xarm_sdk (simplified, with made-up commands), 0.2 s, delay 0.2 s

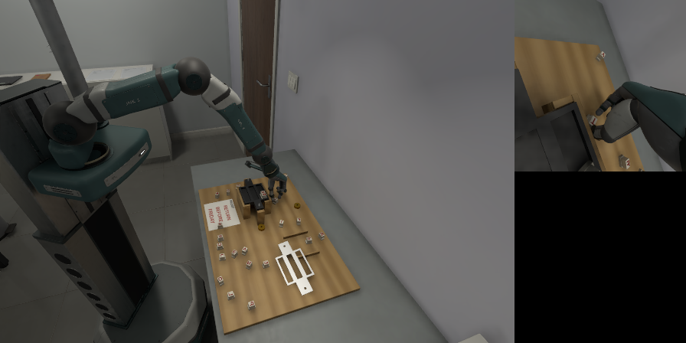R 582 294 46, 2 -31 -95, 60 77 -24, 14, tips 15 27 125, 16 67 126, 7 44 74. Base. Camera 667 -475 773, -17 77 -61, 98 22 1
arm.set_servo_cartesian([582.4, 294.3, 46.4, -165.7, 11.5, 145.0])
arm.set_gripper_position(124)
arm.move_thumb(15.0, 26.6, 124.6)
arm.move_index(15.5, 67.1, 125.8)
arm.move_middle(6.7, 44.1, 73.7)
base.move(0.0, 0.0, 0.0)

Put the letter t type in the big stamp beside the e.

arm.set_servo_cartesian([582.6, 293.1, 36.3, -165.7, 10.8, 144.0])
arm.set_gripper_position(38)
arm.move_thumb(15.0, 33.6, 124.6)
arm.move_index(15.5, 61.1, 125.8)
arm.move_middle(6.6, 44.1, 73.7)
base.move(-0.1, 0.0, 0.0)
